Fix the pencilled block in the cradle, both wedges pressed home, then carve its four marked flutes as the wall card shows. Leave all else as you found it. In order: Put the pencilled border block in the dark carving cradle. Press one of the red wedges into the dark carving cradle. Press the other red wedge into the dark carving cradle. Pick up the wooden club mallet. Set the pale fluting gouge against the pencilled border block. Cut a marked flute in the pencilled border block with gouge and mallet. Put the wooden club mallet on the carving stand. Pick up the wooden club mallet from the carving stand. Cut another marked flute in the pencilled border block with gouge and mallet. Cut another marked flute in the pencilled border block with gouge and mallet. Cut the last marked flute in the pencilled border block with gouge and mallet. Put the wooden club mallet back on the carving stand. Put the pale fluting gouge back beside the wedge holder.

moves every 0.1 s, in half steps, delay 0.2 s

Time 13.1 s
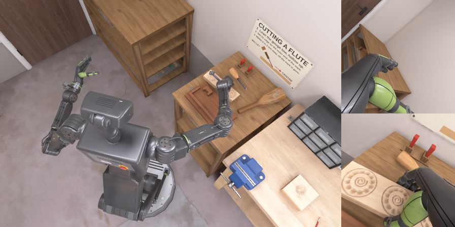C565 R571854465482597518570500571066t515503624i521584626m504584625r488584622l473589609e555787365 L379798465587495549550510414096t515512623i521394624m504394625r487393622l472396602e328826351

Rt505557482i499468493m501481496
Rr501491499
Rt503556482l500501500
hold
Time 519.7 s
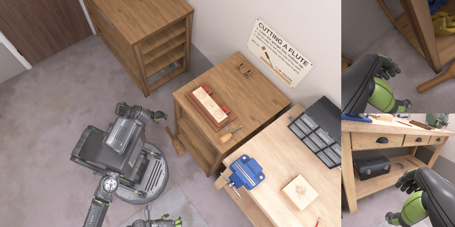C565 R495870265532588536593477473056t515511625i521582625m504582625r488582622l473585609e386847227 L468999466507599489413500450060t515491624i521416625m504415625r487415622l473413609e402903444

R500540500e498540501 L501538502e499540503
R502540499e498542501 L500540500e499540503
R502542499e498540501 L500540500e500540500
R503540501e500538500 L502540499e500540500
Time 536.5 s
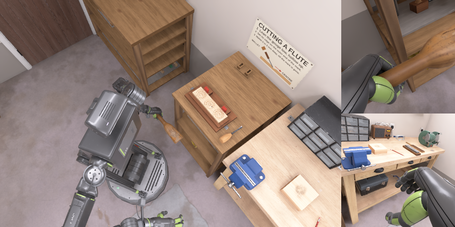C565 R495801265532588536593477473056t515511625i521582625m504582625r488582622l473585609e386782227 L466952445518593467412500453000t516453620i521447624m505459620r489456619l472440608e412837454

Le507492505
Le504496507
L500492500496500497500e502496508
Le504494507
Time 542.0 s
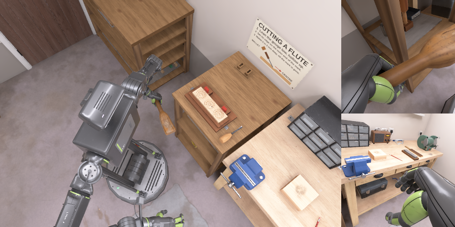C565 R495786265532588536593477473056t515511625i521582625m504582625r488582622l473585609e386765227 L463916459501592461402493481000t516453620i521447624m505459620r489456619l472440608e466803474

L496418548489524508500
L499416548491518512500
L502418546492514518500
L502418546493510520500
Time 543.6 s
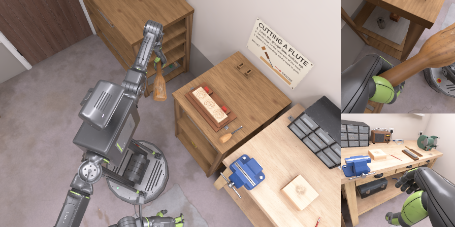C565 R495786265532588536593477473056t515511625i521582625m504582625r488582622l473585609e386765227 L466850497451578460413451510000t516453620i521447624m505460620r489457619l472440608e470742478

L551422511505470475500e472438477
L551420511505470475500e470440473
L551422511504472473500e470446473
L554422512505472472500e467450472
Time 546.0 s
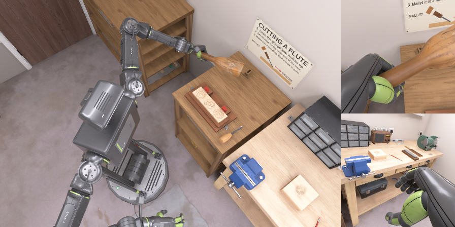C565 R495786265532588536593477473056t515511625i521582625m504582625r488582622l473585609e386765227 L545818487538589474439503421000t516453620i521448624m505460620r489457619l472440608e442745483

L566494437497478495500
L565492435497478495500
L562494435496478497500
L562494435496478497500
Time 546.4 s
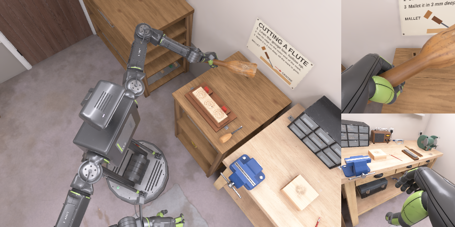C565 R495786265532588536593477473056t515511625i521582625m504582625r488582622l473585609e386765227 L561820475543588479453502412000t516453620i521448624m505460620r489457619l472440608e458757485

L561494436498480496500
L557494437498482496500
L556494436498480496500
L558494435498480496500
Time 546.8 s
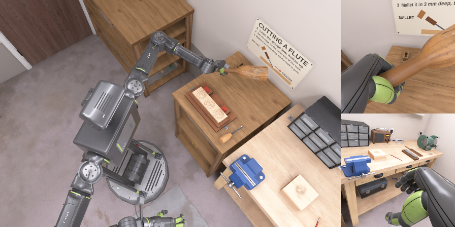C565 R496786265532588536593477473056t515511625i521582625m504582625r488582622l473585609e386765227 L575820462544589485468500405000t516453620i521448624m505460620r489457619l472440608e478767479

L557494437500480496500
L550494446500482496500
L535492460500488496500
L519492476500492496500
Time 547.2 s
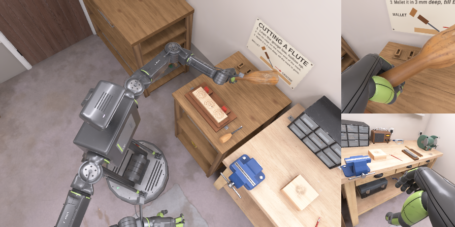C565 R495786265532588536593477473056t515511625i521582625m504582625r488582622l473585609e386765227 L588820448543590491482499402000t516453620i521448624m505460619r489457619l472440608e496775467

L505492488501496493500
hold
L497492499504500491500
hold
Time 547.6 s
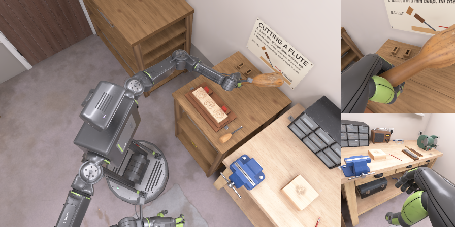C565 R495786265532588536593477473056t515511625i521582625m504582625r488582622l473585609e386765227 L594820442543590494489498401000t516453620i521448624m505460619r489457619l472440608e504778459

hold
hold
L496492500503500494500
L496496500
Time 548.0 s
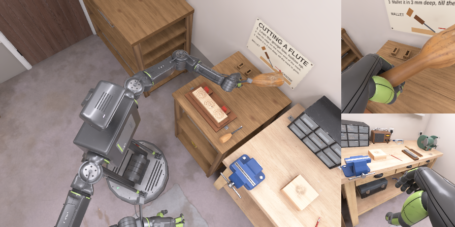C565 R495786265532588536593477473056t515511625i521582625m504582625r488582622l473585609e386765227 L594820442544590495489500401000t516453620i521448624m505460619r489457619l472440608e504778459

L497502499
L498514501
L499528503501498493500
L500542504e506508494
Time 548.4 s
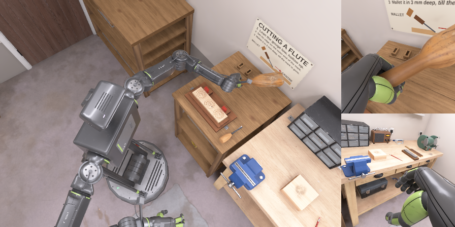C565 R495786265532588536593477473056t515511625i521582625m504582625r488582622l473585609e386765227 L594821443544590496489501401000t516453620i521448624m505460619r489457619l472440608e504778459

L501550506501498493500
L500552504501498493500
L500554504
L500550504502498495500
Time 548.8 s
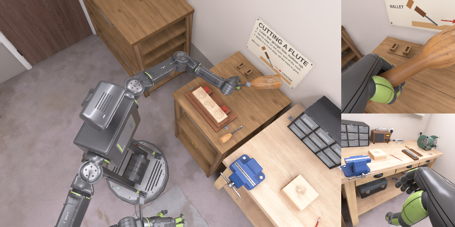C565 R495786265532588536593477473056t515511625i521582625m504582625r488582622l473585609e386765227 L595831444544590496490501401000t516453620i521448624m505460619r489457619l472440608e504781458

L497544504
L496536502502498495500
L496528500
L497522499501498497500
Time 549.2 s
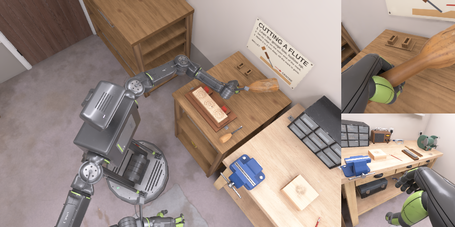C565 R495786265532588536593477473056t515511625i521582625m504582625r488582622l473585609e386765227 L595844445544590497491501400000t516453620i521448624m505460619r489457619l472440608e505785455

L497516499501500502500
L496510500503500505500
L495504498504500507500
L493502499503500510500
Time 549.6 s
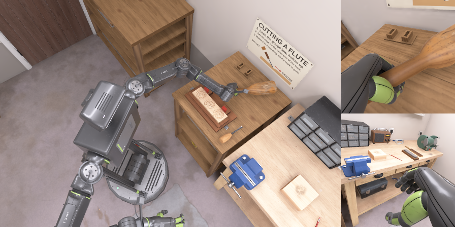C565 R495786265532588536593477473056t515511625i521582625m504582625r488582622l473585609e386765227 L595850445541591497492500400000t516453620i521448624m505460619r489457619l472440608e506788453

L495500498501500511500
L495502498501500511500
L495506498503500510500
L496506497503502510500
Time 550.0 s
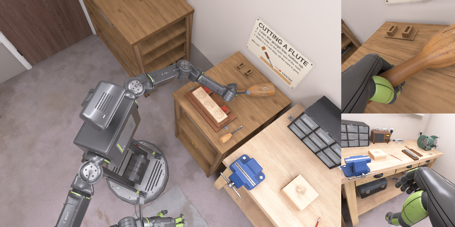C565 R495786265532588536593477473056t515511625i521582625m504582625r488582622l473585609e386765227 L594852445531595498492501400000t515453620i521448624m505460619r489457619l472440608e508789450

L497502499501502506500r500501500
L497500499500500504500
hold
Lr500501500
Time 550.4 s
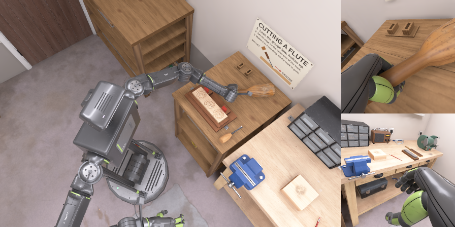C565 R495786265532588536593477473056t515511625i521582625m504582625r488582622l473585609e386765227 L594854445525597500492502400000t516453620i521448624m505461618r489457619l472440608e510789447

hold
L498496501r500501500
L498500501499502507500t501484492i498520489m500501499
Lt500498499i500502499m500501500r500499500
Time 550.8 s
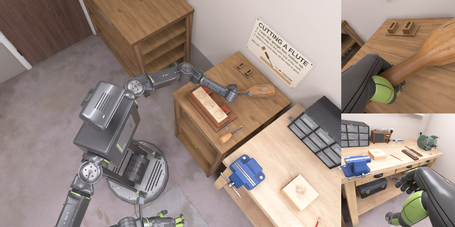C565 R495786265532588536593477473056t515511625i521582625m504582625r488582622l473585609e386765227 L593854445524597500493502400000t516452620i521448624m505461618r489458619l472440608e510789446

Lt500502500i500498500m500498500r500497500l500498500
Lt500504500i500497499m500496500r500495500l500496500
Lt499511502i500492500m499483505r499485501l500490501
Lt498531504i500478500m499472506r498470503l498482502
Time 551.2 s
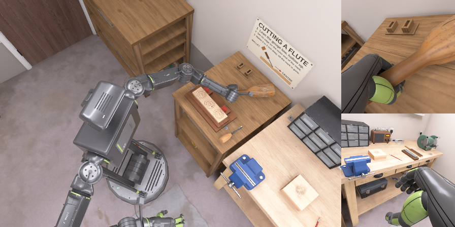C565 R495786265532588536593477473056t515511625i521582625m504582625r488582622l473585609e386765227 L593855445521598499492501400000t517454620i522444625m505460618r489457619l472439608e511790445

Lt497541503i500470499m499470505r499473503l499481501
Lt499537499i499474497m500481501l501488499
Lt500513500i499494500m500485501r501489500
Lt500494501i500505502m500491501
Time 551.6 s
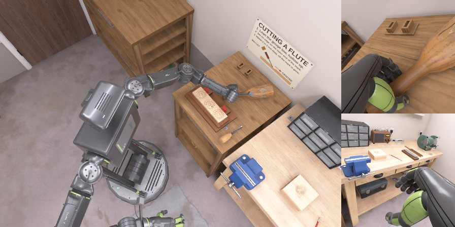C565 R495786265532588536593477473056t515511625i521582625m504582625r488582622l473585609e386765227 L593855445521598499492501400051t515489624i522417624m504430624r487427622l471418610e511789445

Lt500488502r500495500
Lt500492500
Li500502500
hold
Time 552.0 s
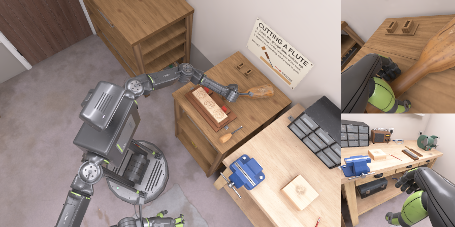C565 R495786265532588536593477473056t515511625i521582625m504582625r488582622l473585609e386765227 L593854445521598499492501400057t515490625i521417626m504419625r488419622l472416609e511789445

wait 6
L495498503
hold
hold
L497496499
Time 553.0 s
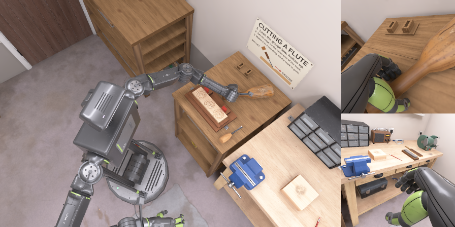C565 R495786265532588536593477473056t515511625i521582625m504582625r488582622l473585609e386765227 L593855445521598500492501400054t515488624i521419626m504419625r487419622l472416609e510789445

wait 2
L498492501
L498486501
L498472501
L497458499
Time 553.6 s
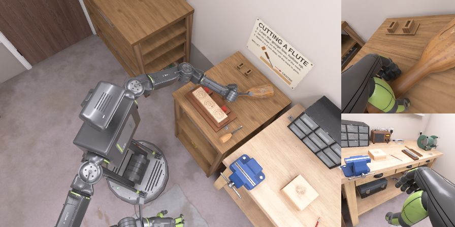C565 R495786265532588536593477473056t515511625i521582625m504582625r488582622l473585609e386765227 L593854445521598499492501400054t515488624i521419626m504419625r487419622l472416609e510789446

L497448499e499474512
L496442497500502500500
L493440490500508500500
L488438482503516501500
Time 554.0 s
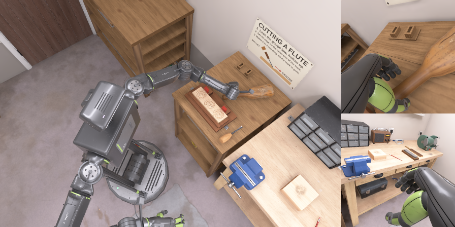C565 R495786265532588536593477473056t515511625i521582625m504582625r488582622l473585609e386765227 L593846445521598499492501400054t515488624i521419626m504419625r487419622l472416609e510786448

L480438467504528500500
L471440454505540502500
L465444448506544503500
L465448448508544502500
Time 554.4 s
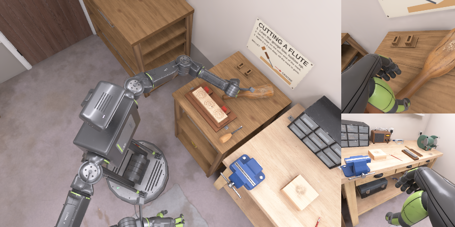C565 R495786265532588536593477473056t515511625i521582625m504582625r488582622l473585609e386765227 L590834441521598499480503402054t515488624i521419626m504419625r487419622l472416609e508781453

L466448446507546501500
L465446444505548502500
L464444442506550503500e485472519
L463444440508550502500e488474516
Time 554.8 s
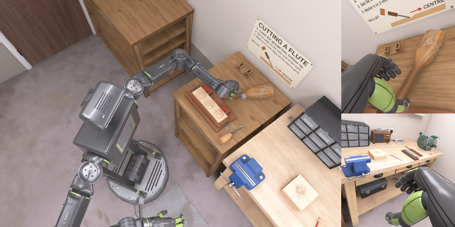C565 R495786265532588536593477473056t515511625i521582625m504582625r488582622l473585609e386765227 L583823430519598498449508414054t515488624i521419626m504419625r487419622l472416609e503777460

L464450442507550501500
L464460442507550501500
L465468444506550499500
L464482447505550497500
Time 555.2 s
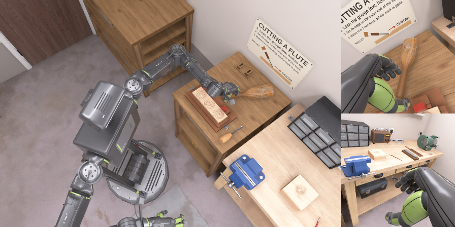C565 R495786265532588536593477473056t515511625i521582625m504582625r488582622l473585609e386765227 L575812417516599497421511440054t515488624i521419626m504419625r487419622l472416609e500772464

L466492450505548497500
L467496452505546497500
L469498451504546495500
L467498447504548495500
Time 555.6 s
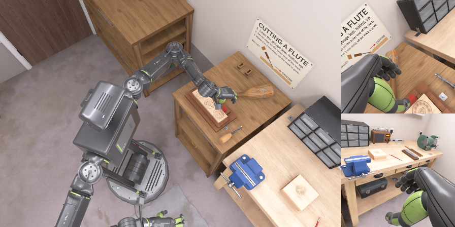C565 R495786265532588536593477473056t515511625i521582625m504582625r488582622l473585609e386765227 L568807405516599496405515473054t515488624i521419626m504419625r487419622l472416609e497771467

L465498448506548494500
L465496448506548494500
L467490452505544497500
L470480457504536498500
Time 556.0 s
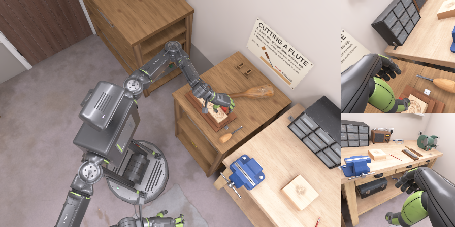C565 R495786265532588536593477473056t515511625i521582625m504582625r488582622l473585609e386765227 L561807394518598494402518508054t515488624i521419626m504419625r487419622l472416609e495771468

L476470463503528496500
L478464468501520497500
L482464475499512498500
L490474485500508500500e507488496
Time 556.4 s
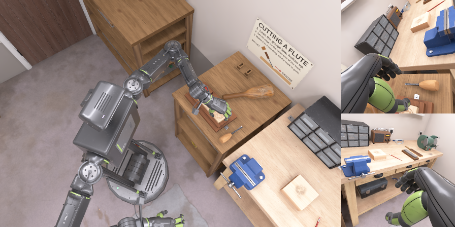C565 R495786265532588536593477473056t515511625i521582625m504582625r488582622l473585609e386765227 L555804384518598492409520535054t515488624i521419626m504419625r487419622l472416609e495770468

L494484494
L497492499
hold
hold
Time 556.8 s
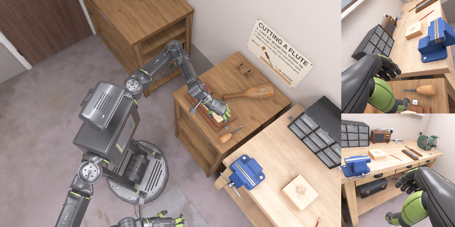C565 R495786265532588536593477473056t515511625i521582625m504582625r488582622l473585609e386765227 L553798380518598491411520542054t515488624i521419626m504419625r487419622l472416609e497768467

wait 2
B500500502
B501501507
B503503515
B504505523
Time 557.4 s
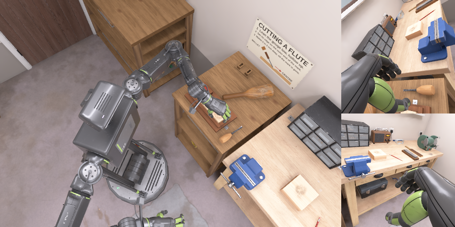C565 R496786265532588536594477473056t515511625i521582625m504582625r488582622l473585609e386765227 L553798381518598491411520541054t515488624i521419626m504419625r487419622l472416609e497768467

B504507531
B505508538
B506510545
B507511551
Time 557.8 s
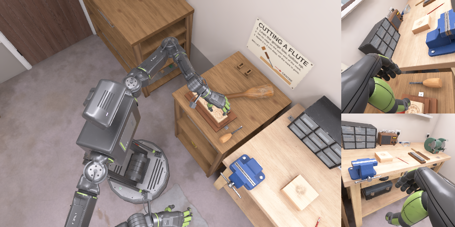C565 R505786273529588539595477480056t515511625i521582625m504582625r488582622l473585609e396765227 L553798392519598493408520534054t515488624i521419626m504419625r487419622l472416609e492768473

B508512556
B509514562
B510515568
B510516572
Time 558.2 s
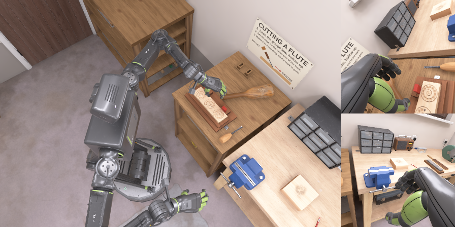C565 R522786291523588543597477495056t515511625i521582625m504582625r488582622l473585609e420765229 L551798417520598496404520520054t515488624i521419626m504419625r487419622l472416609e478768486

B510517576
B510518579
B511518581
B511518583
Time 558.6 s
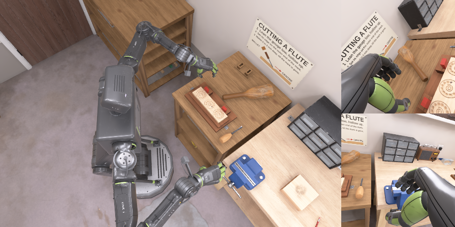C565 R540786321513588546596477517056t515511625i521582625m504582625r488582622l473585609e454765238 L541798451520598500402520498054t515488624i521419626m504419625r487419622l472416609e456768502

B511518584
B511518584
B512519585
B511519583
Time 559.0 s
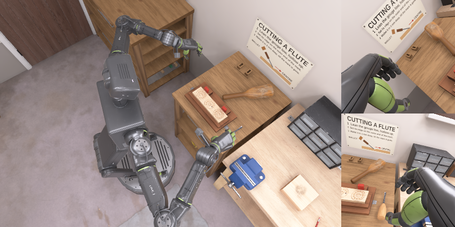C565 R552786359501588548589477540056t515511625i521582625m504582625r488582622l473585609e489765256 L521798484520598505406520474054t515488624i521419626m504419625r487419622l472416609e426768513

B511519583
B510517580
B510516576
B510516571
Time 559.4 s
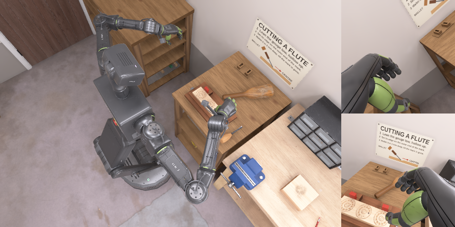C565 R555786399489588547576477561056t515511625i521582625m504582625r488582622l473585609e520765284 L493798513518598510415520451054t515488624i521419626m504419625r487419622l472416609e394768517

B510515567
B509514564
B508513558
B507511552
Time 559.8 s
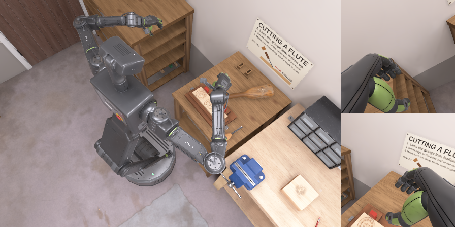C565 R549786432479588543562477575056t515511625i521582625m504582625r488582622l473585609e539765314 L465798531515598513427520435054t515488624i521419626m504419625r487419622l472416609e367768513

B506510545
B505508539
B505507532
B504505524
